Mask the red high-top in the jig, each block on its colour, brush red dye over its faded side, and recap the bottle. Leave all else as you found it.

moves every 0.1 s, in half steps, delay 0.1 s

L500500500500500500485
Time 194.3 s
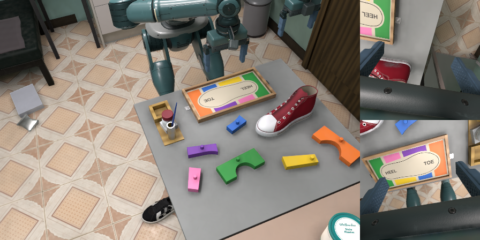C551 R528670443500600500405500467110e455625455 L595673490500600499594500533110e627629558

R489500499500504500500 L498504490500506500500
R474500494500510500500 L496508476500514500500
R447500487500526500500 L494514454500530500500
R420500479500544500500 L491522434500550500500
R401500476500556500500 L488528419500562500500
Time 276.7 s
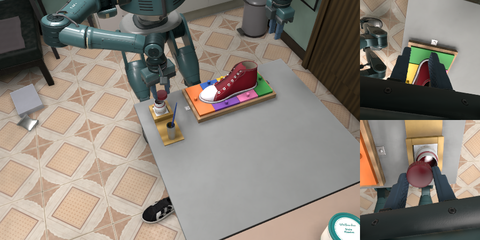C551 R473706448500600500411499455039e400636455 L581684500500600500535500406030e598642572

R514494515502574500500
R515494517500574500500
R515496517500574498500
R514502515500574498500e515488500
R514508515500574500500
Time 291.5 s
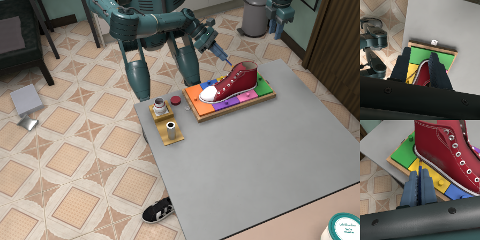C551 R535703492570561462460489409006e452640463 L581684500500600500535500406030e598642572

R492500484
R481500490
R475500490
R473500490
R472500488
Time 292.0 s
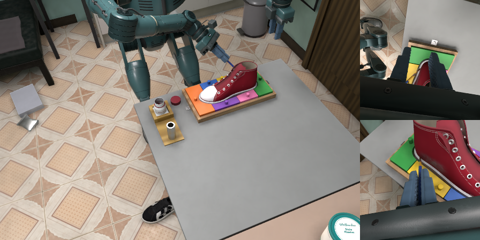C551 R536704490571561464461490408006e449640461 L581684500500600500535500406030e598642572

R472500488
R472500488
R474500488
R474500488
R472500488
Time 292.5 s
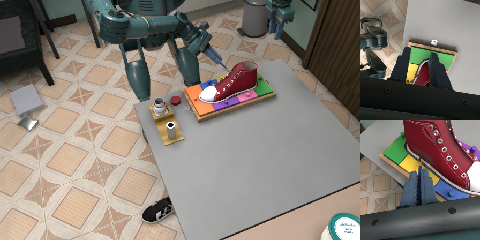C551 R529704487571561464461490408006e442639458 L581684500500600500535500406030e598642572

R472500488
R472500488
R474500488
R474500488
R474500488
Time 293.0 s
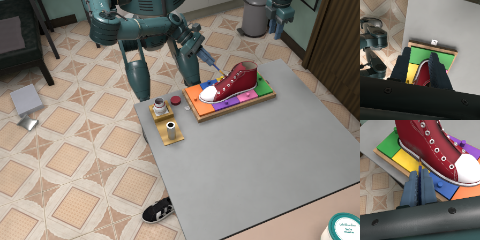C551 R522704485571561464461491408006e436639456 L581684500500600500535500406030e598642572

R475498492e485490498
R477494508
R478486520
R475472523
R471464516
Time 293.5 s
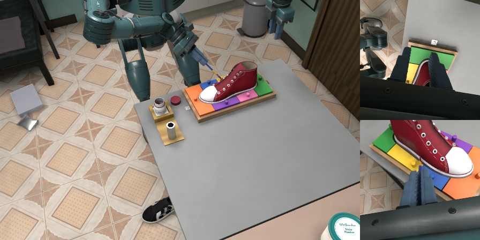C551 R516703485570561462460490409006e432637455 L581684500500600500535500406030e598642572

R480474509
hold
R500500500
R500500500
R504502501
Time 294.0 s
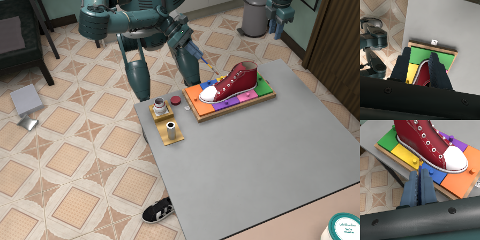C551 R511697488570561462460489409006e429633456 L581684500500600500535500406030e598642572

R523510502
R547522505500498500500
R565530502
R567530497
R543520489
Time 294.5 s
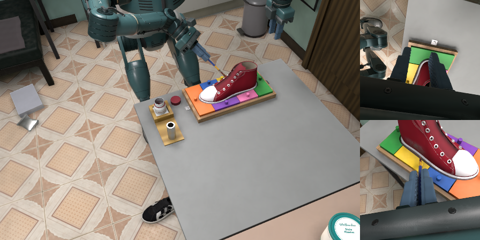C551 R520701488570561463461489409006e437637457 L581684500500600500535500406030e598642572

R514508484
R490502484
R479500489
R474500488
R474498488
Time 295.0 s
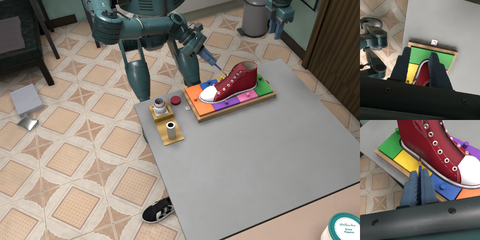C551 R524704486571561464462490408006e437639457 L581684500500600500535500406030e598642572

R475498490
R475498492
R478496503
R490494519
R523496527
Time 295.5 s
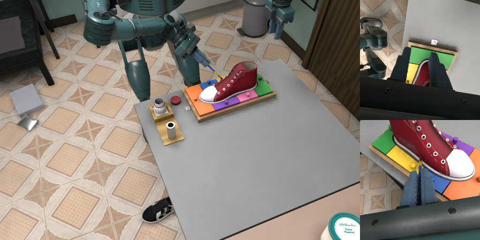C551 R517703484570561463461490409006e432638455 L581684500500600500535500406030e598642572

R557500529
R582502529
R587504525
R578504513
R560504501
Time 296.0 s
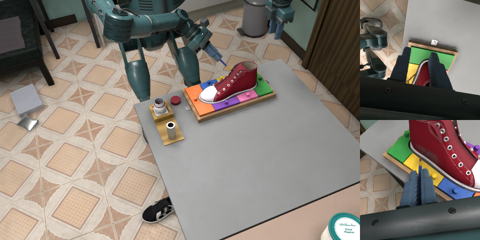C551 R532703491570561463461489409006e448640461 L581684500500600500535500406030e598642572

R529502491
R501500487
R482500488
R475500492
R473500490
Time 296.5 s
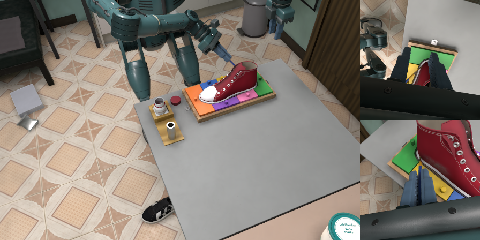C551 R539704490571561463461490408006e450641462 L581684500500600500535500406030e598642572

R473500490
R475500490
R475500490
R474500488
R472500488
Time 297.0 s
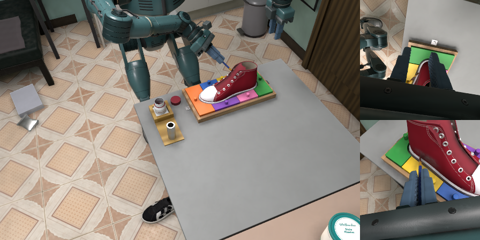C551 R531704488571561464462490408006e444640459 L581684500500600500535500406030e598642572

R474500488
R475500490
R475500490
R475500490
R474500488
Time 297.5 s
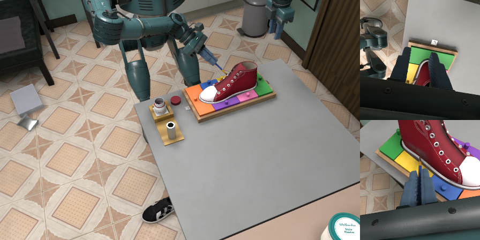C551 R525704486571561464462490408006e438639457 L581684500500600500535500406030e598642572

R474500488
R475500492
R476498496
R478490510
R479482522e499480502
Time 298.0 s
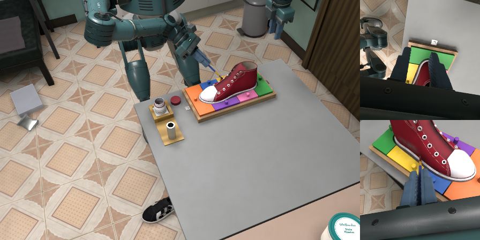C551 R517703484570561463461490409006e432638455 L581684500500600500535500406030e598642572

R475472523
R475468515
R483478506
hold
hold
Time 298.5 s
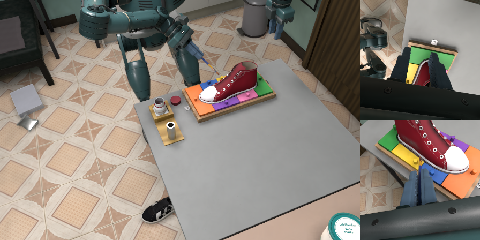C551 R512697488570561463461489409006e429633456 L581684500500600500535500406030e598642572

R500500500
R498498499500500502500
R487486497508504506500
R472472495518508512500
R448456482526514522500
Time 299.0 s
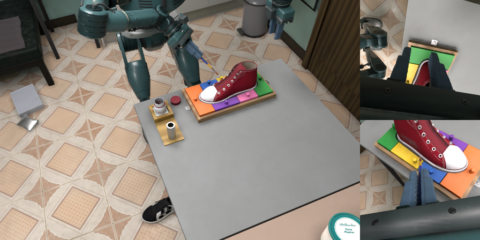C551 R510696488569563463460491409006e428631456 L581684500500600500535500406030e598642572

R430444468534520528500
R424444451537524530500
R421450433537526532500
R424460420533528533500
R428470411531528533500
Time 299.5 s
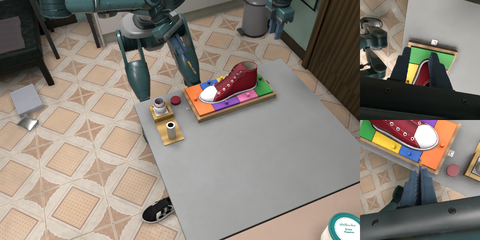C551 R494684479547584473446504416006e402617461 L581684500500600500535500406030e598642572

R431484400527528534500
R436494396525526533500
R447508404521524532500
R456518416518522529500
R474522445509516520500
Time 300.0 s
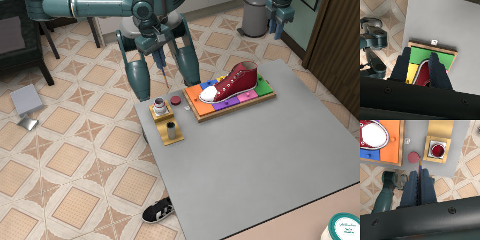C551 R475678452512599492424505435006e393620461 L581684500500600500535500406030e598642572

R487524474502508510500
R496542491e507510494
R500562498e504516493
R500576500500500500500
R500576500
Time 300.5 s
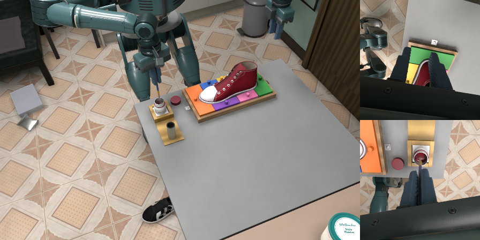C551 R471689444502600496419500441006e397623459 L581684500500600500535500406030e598642572

R500548500
R500514500
R500470500
R500438500
R500420500
